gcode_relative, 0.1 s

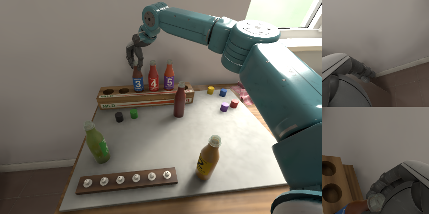R 731 -305 201, 4 1 -100, 99 16 5, 18, tips 16 30 124, 24 63 125, 7 63 125. L 403 398 323, 0 0 -100, -100 0 0, 96, tips 15 12 123, 21 -106 124, 4 -106 125. Base. Head -36 39. Camera 194 -50 447, 63 -45 -63, -58 -81 0

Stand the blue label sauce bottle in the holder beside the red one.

T1 G91 G1 X0.0 Y0.0 Z0.0 A0.0 B0.0 C0.0 S4.5
T1 M100 (thumb) 0.0 -6.5 1.5
T1 M100 (index) 0.1 3.0 0.5
T1 M100 (middle) 0.4 4.0 1.5
